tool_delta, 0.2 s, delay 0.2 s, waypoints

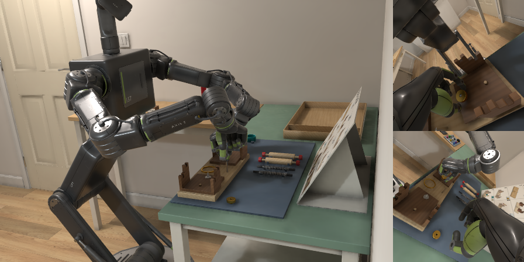R 55 450 1086, -1 100 0, 40 0 92, 13, tips 17 27 107, 17 66 108, 6 43 74, -10 40 66, -22 39 59. L 52 552 1352, 0 100 0, 91 0 -41, 10, tips 0 -30 124, 30 -64 126, 7 -44 70, -10 -42 62, -21 -41 56. Base. Camera 608, -3 31 95, 100 9 0

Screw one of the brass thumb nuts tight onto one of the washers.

R500501500500500500499t500500500i500500500m500500500r500500500l500500500 L500500499500500499501t516499499i486502499m500500500r500500500l500500500 B500499500
